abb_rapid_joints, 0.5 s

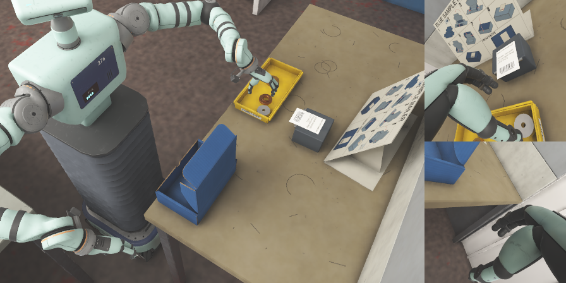R joints 35 101 -47 116 104 -34 7, 431 -372 1042, 7 3 -100, 88 48 7, 62, tips 13 2 105, 18 76 106, 4 77 105. L joints 44 68 -32 112 79 -107 103, 505 339 1067, 2 0 -100, -90 -44 -2, 67, tips 12 1 104, 18 -79 105, 3 -79 105. Torso joints 329. Base. Camera 816 -519 2063, -29 48 -83, 85 52 0
T_ROB_R: MoveAbsJ [34.6,101.1,-46.9,115.7,103.9,-34.0,6.9], vmax, fine, tool0;
T_ROB_R: g_MoveTo 61.7;
T_ROB_R: Set_thumb [13.0,2.2,104.8];
T_ROB_R: Set_index [17.7,76.2,105.6];
T_ROB_R: Set_middle [3.8,76.7,105.3];
T_ROB_L: MoveAbsJ [43.7,68.3,-32.3,112.4,78.6,-107.1,103.4], vmax, fine, tool0;
T_ROB_L: g_MoveTo 67.2;
T_ROB_L: Set_thumb [12.3,0.7,104.5];
T_ROB_L: Set_index [18.0,-78.9,105.2];
T_ROB_L: Set_middle [3.3,-79.3,105.0];
Set_torso [328.6];
Set_base [0.0,0.0,0.0];

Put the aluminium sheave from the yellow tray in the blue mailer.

T_ROB_R: MoveAbsJ [34.6,101.2,-46.9,115.7,104.0,-34.0,6.8], vmax, fine, tool0;
T_ROB_R: g_MoveTo 61.8;
T_ROB_R: Set_thumb [13.1,1.8,104.8];
T_ROB_R: Set_index [17.5,75.9,105.5];
T_ROB_R: Set_middle [3.8,76.9,105.3];
T_ROB_L: MoveAbsJ [40.8,67.4,-34.9,104.4,74.3,-107.4,111.1], vmax, fine, tool0;
T_ROB_L: g_MoveTo 68.1;
T_ROB_L: Set_thumb [12.3,0.8,104.5];
T_ROB_L: Set_index [18.0,-79.5,105.2];
T_ROB_L: Set_middle [3.3,-79.9,105.0];
